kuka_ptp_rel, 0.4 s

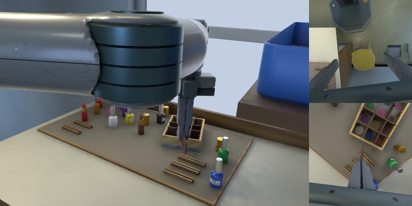R joints 97 83 -99 93 -89 88 -17, 496 -636 89, 0 0 -100, 44 -90 0, 2. L joints 115 26 -74 129 -55 96 -72, 354 72 325, 0 0 -100, 0 100 0, 128. Torso joints 618. Base. Camera -109 -792 419, 87 34 -36, 38 -92 3

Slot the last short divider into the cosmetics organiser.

R: PTP_REL {A1 3.97, A2 -7.49, A3 -4.45, A4 -8.20, A5 2.19, A6 -0.48, A7 31.05}
R: GRIP(0.3)
L: PTP_REL {A1 0.32, A2 -0.02, A3 0.22, A4 -0.31, A5 0.41, A6 0.22, A7 -0.11}
SET_torso({t1 -3.5})
